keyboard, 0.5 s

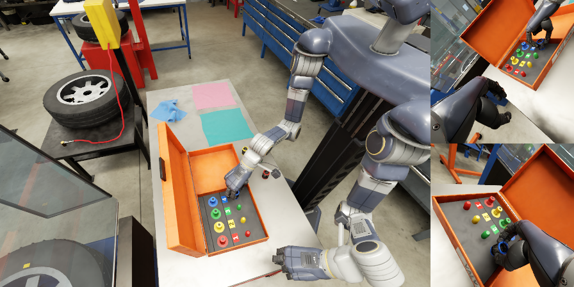R 78 750 352, -2 100 -1, -77 -2 -64, 22, tips 15 28 124, 24 64 125, 6 66 125, -10 43 56, -22 42 51. L 215 673 98, 0 100 0, 98 0 -17, 33, tips 15 -23 125, 23 -71 126, 7 -71 125, -10 -40 66, -22 -39 60. Base. Camera 817, -1 77 63, 100 1 0

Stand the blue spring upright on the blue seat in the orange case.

R> f7 s1 x15 L> x1
